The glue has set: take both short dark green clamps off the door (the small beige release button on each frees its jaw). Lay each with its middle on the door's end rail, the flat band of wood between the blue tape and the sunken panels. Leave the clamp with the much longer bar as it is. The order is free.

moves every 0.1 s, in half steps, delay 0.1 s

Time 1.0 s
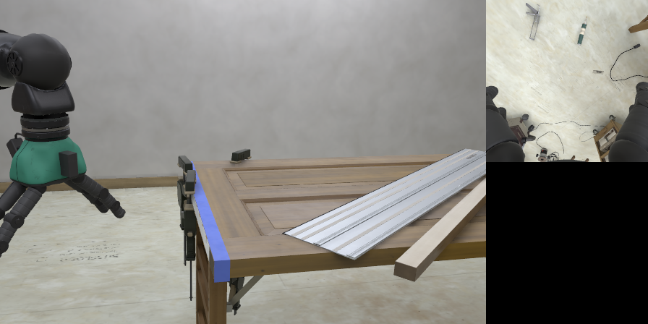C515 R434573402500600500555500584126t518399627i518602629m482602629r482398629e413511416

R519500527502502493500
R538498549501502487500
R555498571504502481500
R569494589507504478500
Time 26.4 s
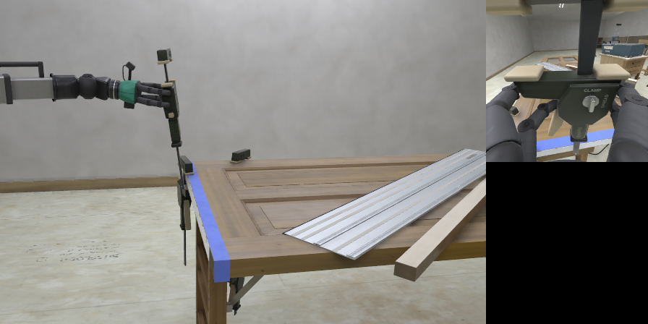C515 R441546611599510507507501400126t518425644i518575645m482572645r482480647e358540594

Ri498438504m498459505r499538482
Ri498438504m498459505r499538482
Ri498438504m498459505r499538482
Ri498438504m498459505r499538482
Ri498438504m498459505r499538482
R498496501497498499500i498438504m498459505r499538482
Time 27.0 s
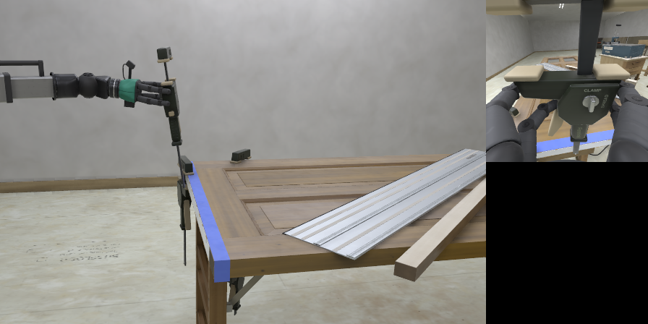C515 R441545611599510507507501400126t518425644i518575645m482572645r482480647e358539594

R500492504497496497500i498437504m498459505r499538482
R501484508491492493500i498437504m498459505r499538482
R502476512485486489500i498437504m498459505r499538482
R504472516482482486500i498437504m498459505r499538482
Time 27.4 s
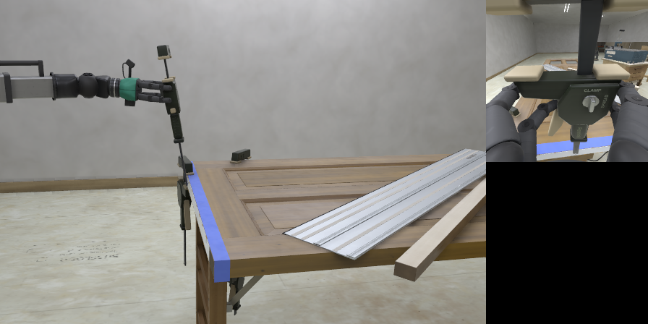C515 R442543613599506511512495401126t518425644i518575645m482572645r482480647e359539593

R503472520479480485500i498437504m498459505r499538482
R500478523475480486500i498437504m498459505r499538482
R498484522473480487500i498437504m498459505r499538482
R498492522472480489500t501531506i498437504m498459505r499538482
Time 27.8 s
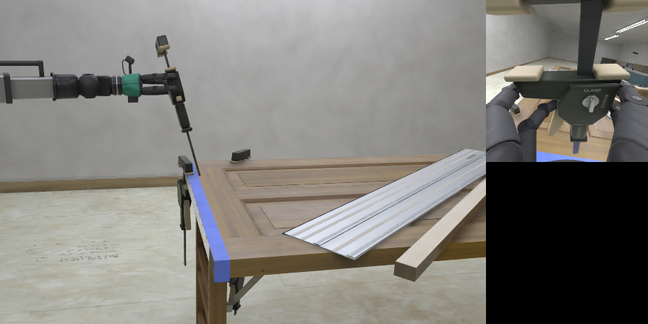C515 R442538618597498526525477406126t518425644i518575645m482572645r482479647e360539590

R495500521471480492500i498437504m498459505r499538482
R496504517476482494500i498437504m498460505r499538482
R495506510482486498500i497437504m498460505r499537482
R497506508487488499500i497437503m498460505r499537482
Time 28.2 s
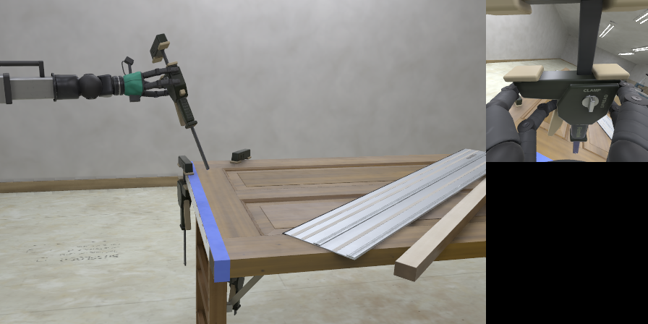C515 R441538622592498540535457417126t518425644i518574645m482572646r482479647e362539587

R495508508487490499500i497437503m498460505r499538482
R495516508480490499500i497437503m498460505r499538482
R494526507473486502500i497437503m498460505r499537482
R493534503469484503500i497437503m498460505r499537482
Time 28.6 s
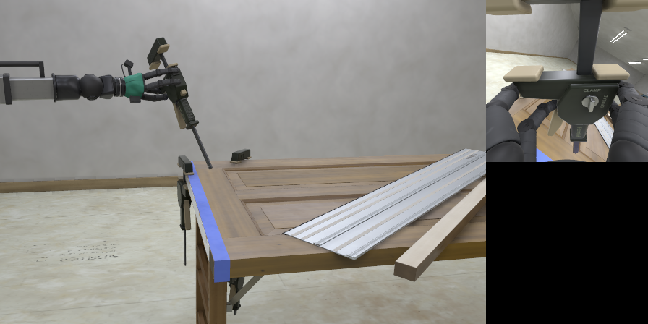C515 R440541625588503548542446427126t518425644i518574645m482571646r482479647e363539585

R491538499468486506500i497437503m498461505r499537482
R492542495469486508500i497437503m497461505r499537482
R493546488469488508500i497437503m497461505r499537482
R493552481467490509500i497437503m497461505r499537482
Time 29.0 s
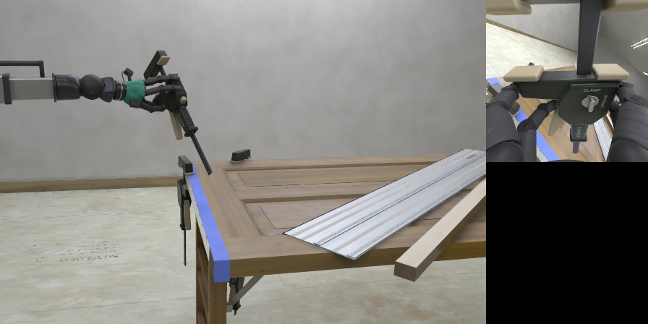C515 R438551624582519554551432448126t518424644i518574645m482571646r482479647e365539581

R492554475468490510500i497437503m497461505r499538482
R491554467468492512500i497437503m497461505r499538482
R490556463469496514500i497437503m497461505r499537483
R490554457469498514500i497437503m497461505r499537483
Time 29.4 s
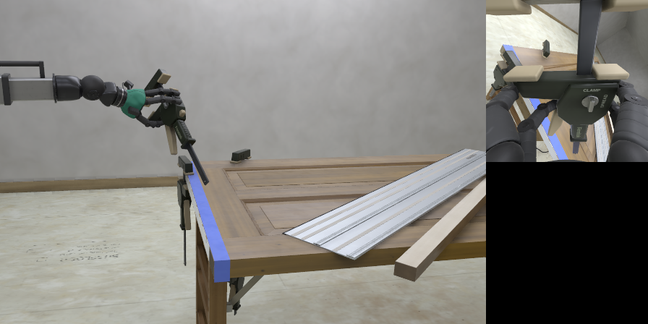C515 R437563618576539552559425470126t518424644i518574645m482571646r482479647e366539577

R491554450467498515500i497437503m497461505r499538482
R488552442468500517500i497437503m497462505r499538482
R488550440470502518500i497437503m497462505r499538482
R485548435470502518500i497437503m497462505r499538482
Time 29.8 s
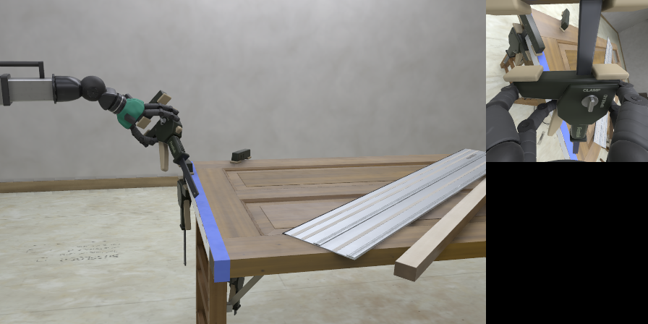C515 R435575606570559540568427489126t518424644i518574645m482571646r482479647e368539573

R486544430470504518500i497437503m497462505r499537482
R482540426470506518500i497437503m497462505r499538482
R479538424471508520500i497437503m497462505r499538482
R478534421472510522500i497437503m497462505r499538482
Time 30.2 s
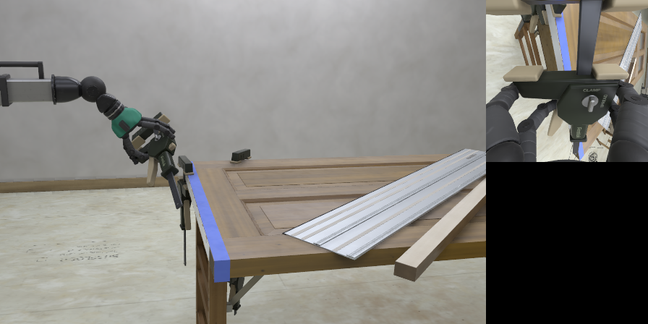C515 R431585590562575522577436503126t518424644i518574645m482571646r482479647e369539569

R475530420474512521500i497437503m497462505r499538482
R470526417474512521500i497437503m497462505r499537482
R468522418474512523500i497437503m497462505r499537482
R474522428480514525500i497437503m497462505r499538482
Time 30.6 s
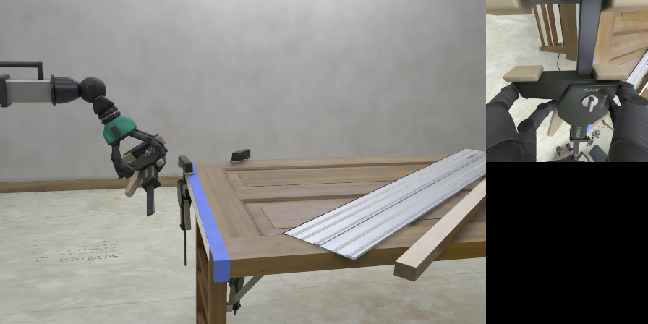C515 R426592571550586499586450509126t518424644i518574645m482571646r482479647e371539565

R488522442488514530500i497437503m497462505r499538482
R504522455493514533500i497437503m497462505r499537482
R520520462493514533500i497437503m497462505r499537483
R541516467493514533500i497437503m497462505r499537482
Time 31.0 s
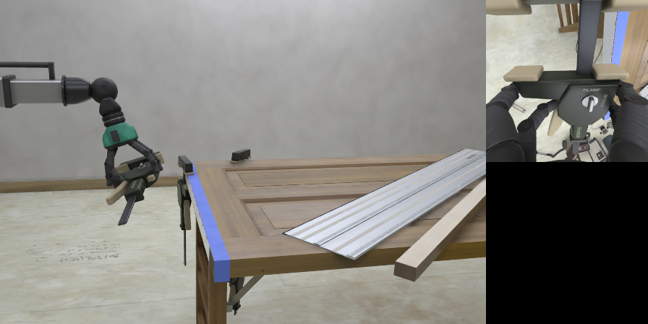C515 R424597558529595485596471503126t518424644i518574645m482571646r482479647e380538561

R559510471496514534500i497437503m497462505r499538482
R580504475496512529500i497437503m497462505r499538482
R595500480497510520500i497436503m497462505r499537482
R601500491500506511500i497436503m497462505r499538482
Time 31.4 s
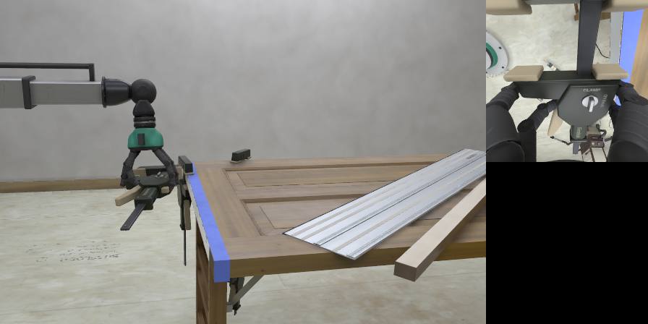C515 R438599552505598479600494495126t518424644i518574645m482571646r482479647e407539560

R602500497501504504500i497436503m497462505r499538482
R602500503i497436503m497462505r499538482
R603500512i497436503m497462505r499538482
R601500517i496436503m497462505r499538482
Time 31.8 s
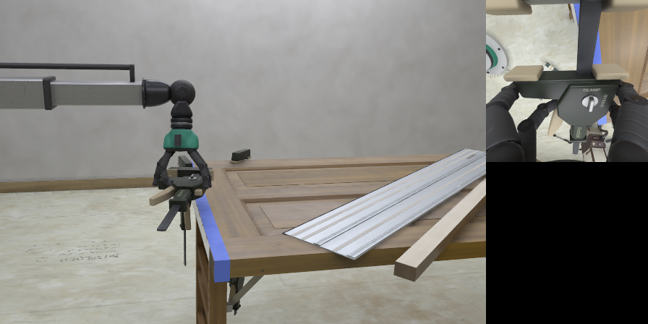C515 R461599552501598478600497492126t518424644i518574645m482571646r482479647e433539561

R601500517i496436503m497462505r499538482
R596500514i496436503m497462505r499538482
R589500515i496436503m497462505r499538482
R573500512i496436503m497462505r499538482
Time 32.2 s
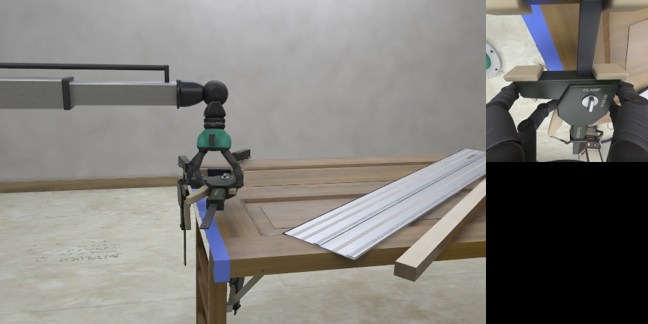C515 R483599556501598478600497492126t518424644i518574645m482571646r482479647e455539564

R559500509i496436503m497463505r499538482
R539498506i496436503m497463505r499538482
R523500504i496436503m497463505r499538482
R511500502i496436503m497463505r499538482
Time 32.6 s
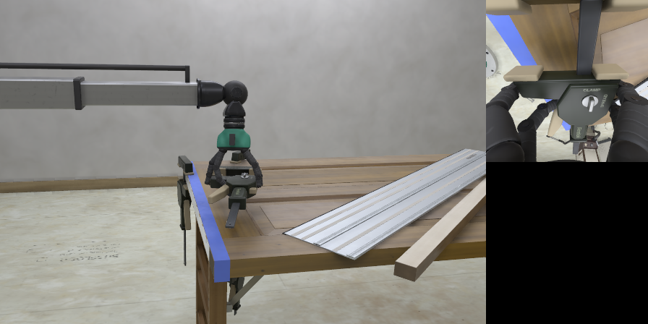C515 R495599558501598478600497492126t518424644i518574645m482571646r482479647e469539567

Ri496436503m496463505r499538482
Ri496436503m496463505r499538482
Ri496436503m496463505r499538482
Ri496436503m496463505r499538482
R498506501502500499500i496436503m496463505r499538482e500510500
R498520501i496436503m496463505r499538482e500524500
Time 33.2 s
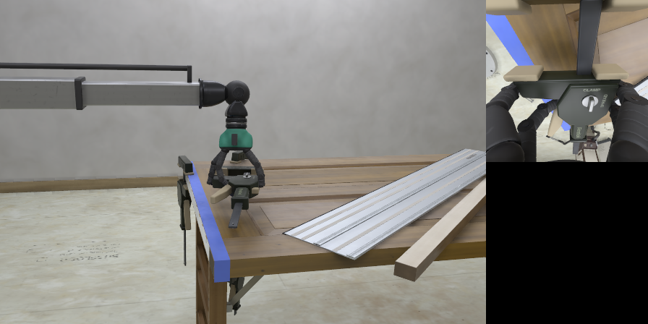C515 R496599558501598478600497492126t518424644i518574645m482571646r482479647e470539567

R500536500i496436503m496463505r499538482e499536498
R500548500i496436503m496463505r499538482e501542497
R500552500i496435502m496463505r499538482e500544496
R498548501i496435502m496463505r499538482e499544498
